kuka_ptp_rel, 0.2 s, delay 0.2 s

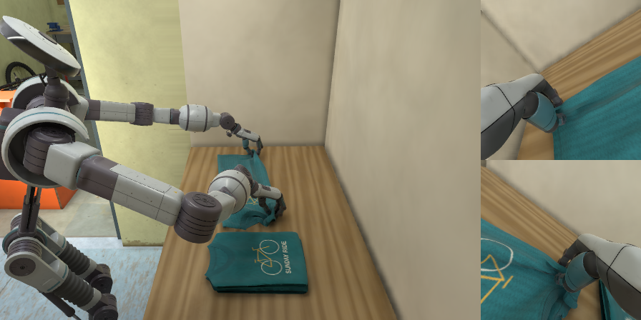R joints 87 42 -91 94 24 -68 89, 818 -209 28, 14 -4 -99, 94 -32 14, 2, tips 24 50 152, 31 72 155, 5 72 154. L joints 83 33 -68 48 77 -35 -11, 991 314 26, 13 -5 -99, -94 32 -14, 2, tips 22 -51 152, 30 -73 155, 6 -72 154. Torso joints 498. Base. Camera 163 -1316 994, 36 80 -48, 91 -42 -1

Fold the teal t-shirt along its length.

R: PTP_REL {A1 0.62, A2 -0.23, A3 -1.04, A4 -0.68, A5 0.36, A6 0.66, A7 0.38}
R: GRIP(0.0)
R: SET_thumb({thumb_x -1.1, thumb_y -14.0, thumb_z 7.2})
R: SET_index({index_x -0.2, index_y 8.9, index_z 4.1})
R: SET_middle({middle_x 0.3, middle_y 4.8, middle_z 2.4})
L: PTP_REL {A1 0.03, A2 -0.73, A3 0.20, A4 -1.28, A5 0.50, A6 0.04, A7 -0.98}
L: GRIP(0.0)
L: SET_thumb({thumb_x -1.7, thumb_y 14.2, thumb_z 6.5})
L: SET_index({index_x 0.1, index_y -9.0, index_z 4.1})
L: SET_middle({middle_x -0.3, middle_y -4.0, middle_z 1.6})
